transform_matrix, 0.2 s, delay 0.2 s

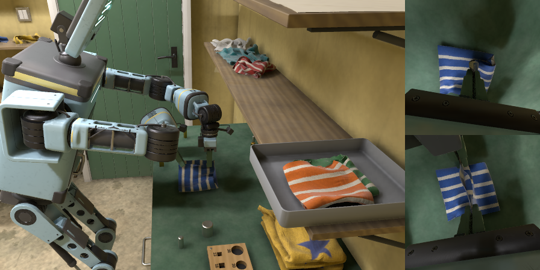R 445 -9 889, 46 -14 -87, -5 -99 13, 3. L 554 -13 881, -2 -14 -99, -6 -99 14, 3. Base. Camera 402 -1111 1600, 10 88 -47, 99 -11 0
right matrix: 0.884 -0.052 0.464 0.445 0.015 -0.990 -0.141 -0.009 0.467 0.132 -0.874 0.889; gripper: 0.003
left matrix: 0.998 -0.059 -0.018 0.554 -0.061 -0.989 -0.136 -0.013 -0.010 0.137 -0.991 0.881; gripper: 0.003
base: 0.000 0.000 0.000

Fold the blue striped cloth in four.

right matrix: 0.884 -0.052 0.464 0.445 0.015 -0.990 -0.141 -0.010 0.466 0.132 -0.875 0.888; gripper: 0.002
left matrix: 0.998 -0.059 -0.018 0.554 -0.061 -0.989 -0.135 -0.014 -0.010 0.136 -0.991 0.881; gripper: 0.002
base: 0.001 0.016 0.000
